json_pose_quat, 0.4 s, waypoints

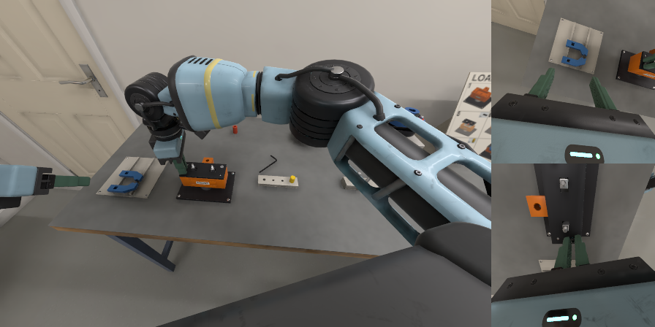R 536 82 96, -1 1 -100, -100 9 1, 9. L 497 313 159, 57 -15 -81, -26 -97 -1, 66. Base. Head -14 47. Camera 192 -19 448, 66 -16 -73, -24 -97 0
{"right": {"position": [0.536, 0.082, 0.096], "rotation": [0.001, -0.674, 0.738, 0.005], "gripper": 0.009}, "left": {"position": [0.497, 0.313, 0.159], "rotation": [0.038, 0.942, -0.125, 0.308], "gripper": 0.066}, "base": [0.000, 0.000, 0.000], "head": [-0.240, 0.820]}

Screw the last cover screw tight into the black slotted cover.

{"right": {"position": [0.537, 0.082, 0.093], "rotation": [0.001, -0.669, 0.743, 0.005], "gripper": 0.019}, "left": {"position": [0.497, 0.313, 0.158]}, "head": [-0.239, 0.819]}
